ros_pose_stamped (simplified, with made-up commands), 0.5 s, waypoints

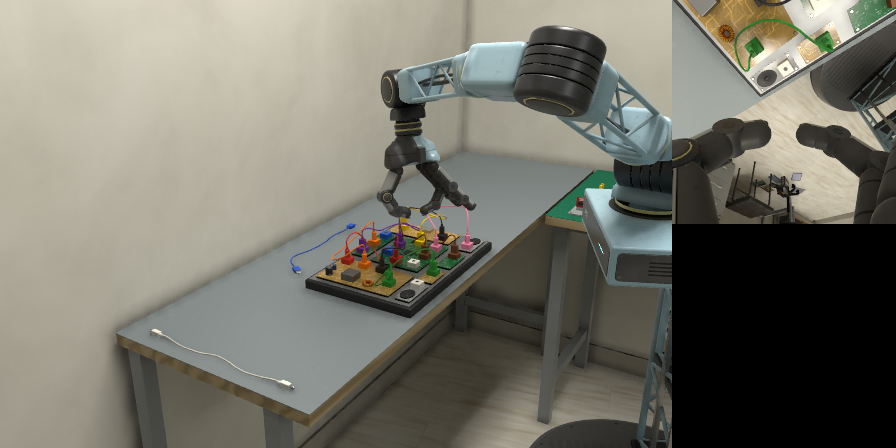R 549 44 210, -11 16 -98, -87 -49 2, 22, tips 0 -24 158, 30 121 161, 0 22 160, -30 119 162. Base. Camera 443 1474 739, 18 -92 -36, -98 -19 -3
pose: {position: {x: 0.5492, y: 0.0438, z: 0.2096}, orientation: {x: -0.859, y: 0.503, z: 0.089, w: 0.038}}
gripper: {position: 0.0224}
thumb: {thumb_x: 0.0000, thumb_y: -0.0242, thumb_z: 0.1577}
index: {index_x: 0.0303, index_y: 0.1207, index_z: 0.1606}
middle: {middle_x: 0.0000, middle_y: 0.0215, middle_z: 0.1599}
ring: {ring_x: -0.0303, ring_y: 0.1192, ring_z: 0.1618}
base: {forward: 0.0000, left: 0.0000, turn_left: 0.000}

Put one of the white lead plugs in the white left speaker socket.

pose: {position: {x: 0.5994, y: 0.1337, z: 0.1989}, orientation: {x: -0.993, y: 0.094, z: 0.072, w: -0.001}}
gripper: {position: 0.0235}
thumb: {thumb_x: 0.0000, thumb_y: -0.0241, thumb_z: 0.1577}
index: {index_x: 0.0303, index_y: 0.1257, index_z: 0.1566}
middle: {middle_x: 0.0000, middle_y: 0.0222, middle_z: 0.1601}
ring: {ring_x: -0.0303, ring_y: 0.1252, ring_z: 0.1572}
base: {forward: -0.0001, left: 0.0000, turn_left: 0.000}
